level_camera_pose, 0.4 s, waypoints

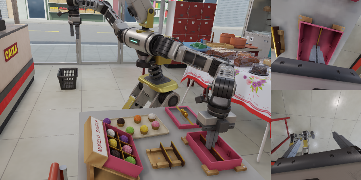R -385 213 1414, 0 100 0, -51 0 86, 110. L 277 427 593, 0 100 0, 97 0 23, 1. Camera 455, 2 38 93, 100 -6 0
R404553603500600500449500586110 L569607398500600500597500523001

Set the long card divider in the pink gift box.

L569607398500600500597500523020
